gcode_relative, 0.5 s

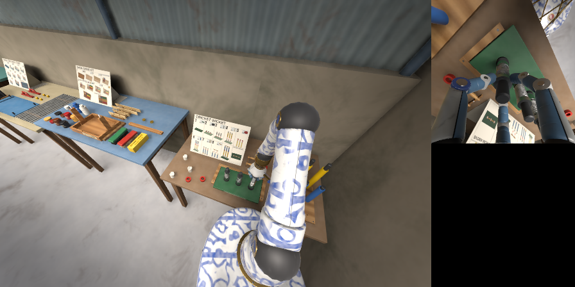R 435 -67 132, -1 0 -100, -5 100 0, 27, tips 0 -22 146, 18 11 146, -18 11 146. Base. Camera 19 153 917, 66 2 -75, 2 -100 0

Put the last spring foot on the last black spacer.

G91 G1 X0.2 Y0.0 Z-7.2 A0.0 B0.0 C0.0 S12.7
M100 (index) 0.7 -1.6 -0.1
M100 (middle) 1.0 1.1 -0.1
